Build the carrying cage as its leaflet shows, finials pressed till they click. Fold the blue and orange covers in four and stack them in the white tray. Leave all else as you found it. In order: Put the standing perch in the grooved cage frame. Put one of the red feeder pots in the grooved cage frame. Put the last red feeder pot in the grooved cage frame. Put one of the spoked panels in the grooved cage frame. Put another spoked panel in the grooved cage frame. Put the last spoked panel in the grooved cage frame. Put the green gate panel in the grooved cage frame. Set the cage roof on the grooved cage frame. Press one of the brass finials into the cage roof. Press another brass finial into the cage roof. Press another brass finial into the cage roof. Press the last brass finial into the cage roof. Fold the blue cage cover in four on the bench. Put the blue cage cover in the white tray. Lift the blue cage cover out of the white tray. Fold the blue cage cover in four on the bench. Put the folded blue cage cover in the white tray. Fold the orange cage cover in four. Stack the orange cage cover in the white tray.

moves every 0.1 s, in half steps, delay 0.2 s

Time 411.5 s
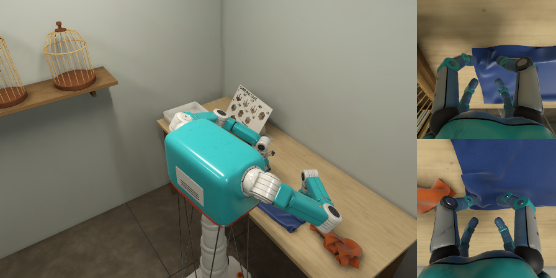C536 R615822536500600500521500598048t500469623i530500623m500531623r469500623e615760464 L573824604500600500598500478048t500531623i531500623m500469623r469500623e510742628

R416486535
R416486535
R416486535
R416486535
R418486535
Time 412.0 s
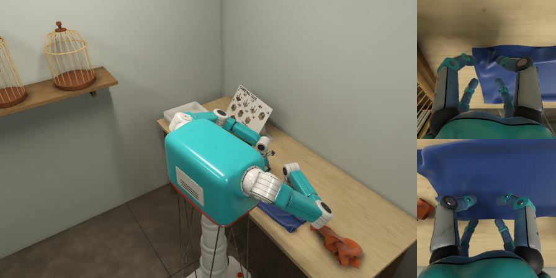C536 R593819545500600500522500598048t500469623i530500623m500531623r469500623e610766475 L573824604500600500598500478048t500531623i531500623m500469623r469500623e510742628

R419490539
R421494543
R425500549
R426504555
R432510558
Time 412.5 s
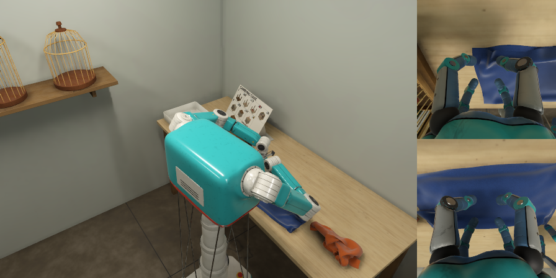C536 R572818557500600500521500598048t500469623i530500623m500531623r469500623e600770490 L573824604500600500598500478048t500531623i531500623m500469623r469500623e510742628

R436512560
R438514562
R438514562
R444512555
R453510545
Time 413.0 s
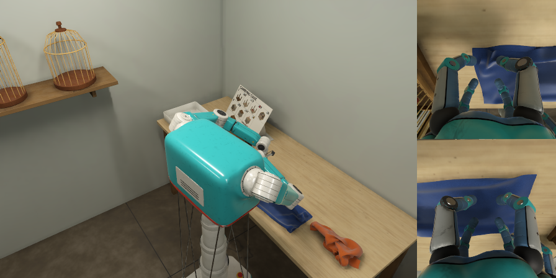C536 R554821573500600500522501598048t500469623i530500623m500531623r469500623e586770508 L573824604500600500598500478048t500531623i531500623m500469623r469500623e510742628

R466506534
R474504524
R487500513
R494498504
hold
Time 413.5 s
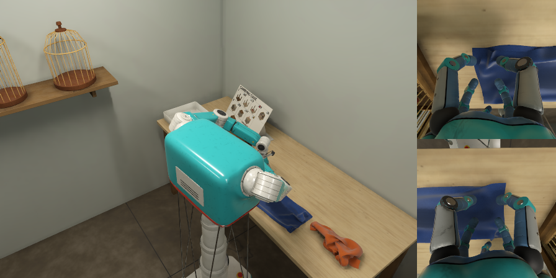C536 R546824581500600500521500598048t500469623i530500623m500531623r469500623e577768516 L573824604500600500598500478048t500531623i531500623m500469623r469500623e510742628

hold
hold
Re508492503
Re517480509
Re525470516
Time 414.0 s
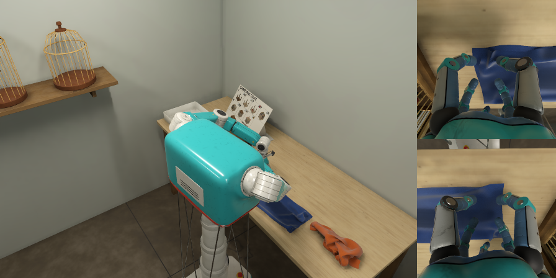C536 R546824581500600500521500598048t500469623i530500623m500531623r469500623e578767516 L573824604500600500598500478048t500531623i531500623m500469623r469500623e510742628

Re529464518
Re525464520 L498498500
R498506500500500500500 L498506500
R494518502 L498514498
R492524501 L498520498
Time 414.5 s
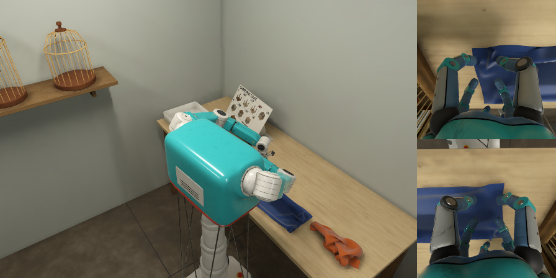C536 R546824581500600500521500598048t500469623i530500623m500531623r469500623e583760520 L573825604500600500598500478048t500531623i531500623m500469623r469500623e510743628

R492524503 L498522498
R492524501 L498522498
R492524501500498498500 L498520498
R494520502e490498507 L498518500
R494514502e493492510 L498514500
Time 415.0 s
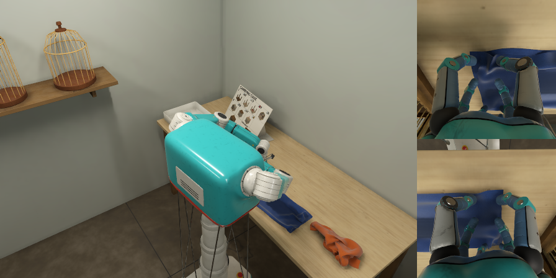C536 R544832582500600500521500598048t500469623i530500623m500531623r469500623e579762521 L573831604500600500598500478048t500531623i531500623m500469623r469500623e510746626

R496506502 L498506498
L498500498
hold
hold
hold
